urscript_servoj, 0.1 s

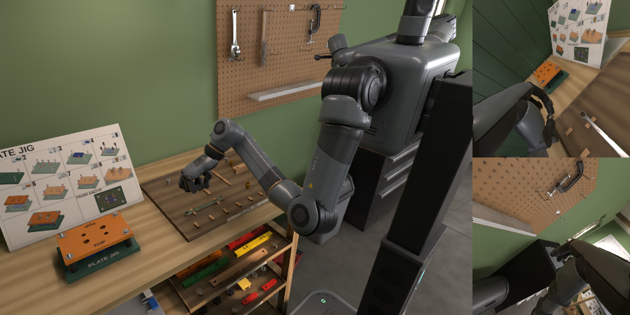R joints 49 105 -61 133 44 -97 105, 474 -470 359, -5 -36 -93, 49 -82 29, 96, tips 17 -13 122, 29 106 123, 6 107 125, -18 107 121. L joints -11 23 -8 119 -16 -101 81, 416 405 136, -1 0 -100, -26 -97 0, 1, tips 17 -33 107, 25 -58 108, 6 -44 65, -13 -41 58. Torso joints 845. Base. Camera -226 828 687, 64 -59 -49, -67 -74 1
servoj([0.8516, 1.8278, -1.0705, 2.3272, 0.7676, -1.7010, 1.8369]) # right
rq_move(0) # right
set_thumb([0.017, -0.013, 0.122]) # right
set_index([0.029, 0.106, 0.123]) # right
set_middle([0.006, 0.107, 0.125]) # right
set_ring([-0.018, 0.107, 0.121]) # right
servoj([-0.1876, 0.4084, -0.1351, 2.0741, -0.2746, -1.7658, 1.4219]) # left
rq_move(252) # left
set_thumb([0.017, -0.033, 0.107]) # left
set_index([0.025, -0.058, 0.108]) # left
set_middle([0.006, -0.044, 0.065]) # left
set_ring([-0.013, -0.041, 0.058]) # left
set_torso([0.845])
set_base([0.000, 0.000, 0.0000])

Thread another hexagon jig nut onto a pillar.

set_index([0.029, 0.106, 0.124]) # right
servoj([-0.2039, 0.4809, 0.0009, 2.0707, -0.1478, -1.6662, 1.2823]) # left
rq_move(255) # left
set_thumb([0.018, -0.036, 0.106]) # left
set_index([0.025, -0.055, 0.107]) # left
set_ring([-0.013, -0.042, 0.058]) # left
set_base([0.000, 0.000, -0.0004])
